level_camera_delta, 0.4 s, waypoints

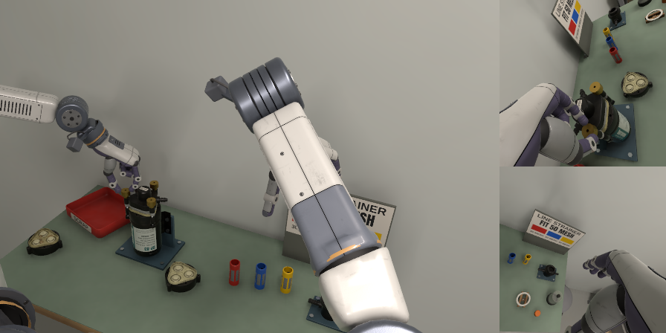R 91 402 591, 0 100 0, 67 0 74, 96, tips 15 -12 123, 21 106 124, 4 106 125, -13 107 122, -28 104 102. L -274 659 961, -1 100 0, -99 -1 -14, 8, tips 20 -30 123, 16 -62 124, 6 -45 63, -10 -43 56, -22 -42 51. Camera 875, 3 52 86, 100 -6 0

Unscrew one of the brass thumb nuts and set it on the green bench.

R500500500 L501500499500579499499t500500500i501501500m500500500r500500500l501501501
